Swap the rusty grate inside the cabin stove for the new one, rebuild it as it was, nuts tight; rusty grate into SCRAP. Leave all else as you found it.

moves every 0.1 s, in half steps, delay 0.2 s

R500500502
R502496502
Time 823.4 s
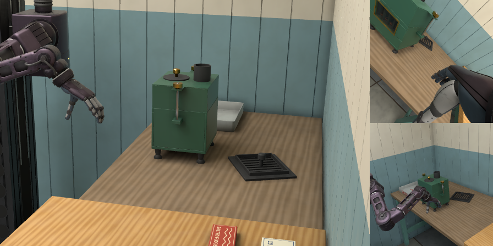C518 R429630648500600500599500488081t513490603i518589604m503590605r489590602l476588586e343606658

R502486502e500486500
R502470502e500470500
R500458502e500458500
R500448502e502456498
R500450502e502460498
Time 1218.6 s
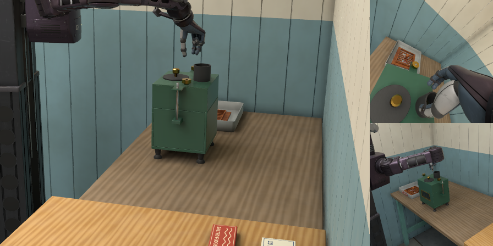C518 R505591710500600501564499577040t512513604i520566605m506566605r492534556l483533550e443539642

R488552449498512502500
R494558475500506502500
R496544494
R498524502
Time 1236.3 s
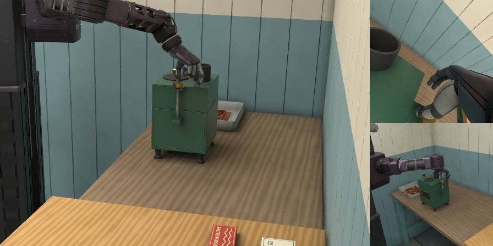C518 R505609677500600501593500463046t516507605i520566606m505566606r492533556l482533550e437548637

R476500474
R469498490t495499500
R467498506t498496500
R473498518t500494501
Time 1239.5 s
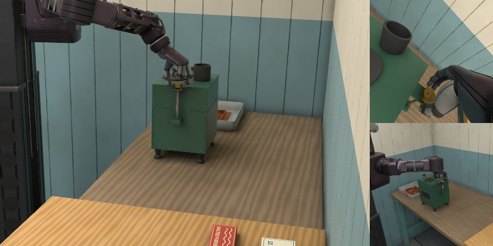C518 R496610677500600500598500482037t512515604i520564605m505563605r492533556l482533550e428549632

R500498502502408500500
R502498502500412498500
R502498502500412498500
R500500502500408500500
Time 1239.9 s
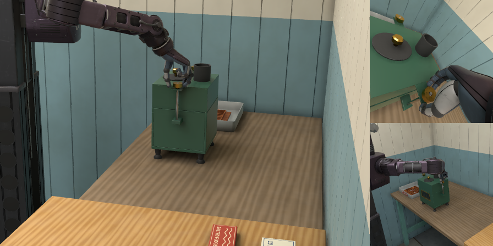C518 R495610677499600500589501545037t512515604i520564605m505563605r492533556l482533550e422549629

R500500504502400500500t501507500i500493500m500493500
R500498506502396500500t501504500i500498500m500498500
R500498506502400498500t501513498i499494499m500494499r500501498l500500499
R498498504500424498500t500504500i500494500m500495500r500501500l500499500
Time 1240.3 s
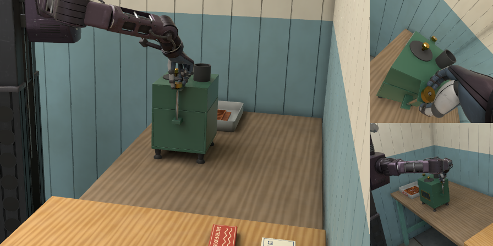C518 R496610676499600499545501589034t512516604i520562605m505562605r492533556l482533550e428551632

R498498504500454500500t500499500i500495500
R498498504498478500500t499502500i500499500m500499500r500500501
Rt500515496i499496498m500495497r500500498l500501499
Rt502527491i499491497m500491496l501500498
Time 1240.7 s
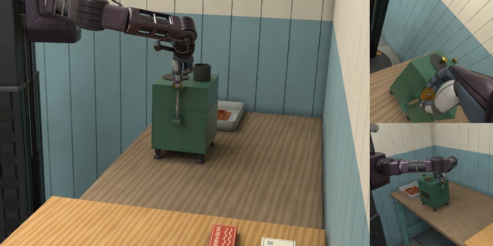C518 R496609677500600501493499600025t514519605i520557606m505557606r492534555l482532550e438553637

Rt502530488i498488496m499488495l501500498
Rt502528489r500500498l501500498
R498498504500514500500t502528489i498486496m499487495r500500498l501500498
R498498504500536500500r500500498
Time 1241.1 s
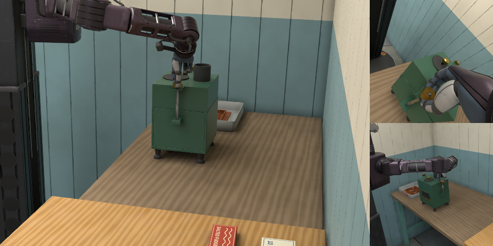C518 R496610676500600500489500599022t514522604i520556605m505556605r492534554l482532548e439553638

R498498504500560500500r500500498l500500498e458490473
R498498502500580500500
R498498502500590500500t503529489i498487496m501487495r500500498l500500498
R498500502498594500500
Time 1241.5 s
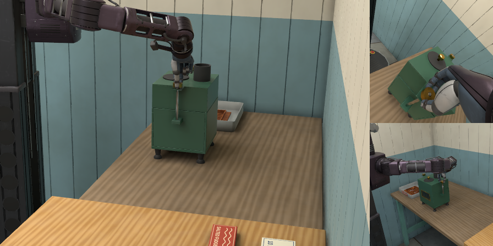C518 R496610676500600500506500600022t513522604i520556605m504556605r492534552l483533547e434552635

R500500502498592500500r500500498l500501498
R498500502500588500500
R498500504500588500500
R498500504500592500500t504528489r500501499l500501499
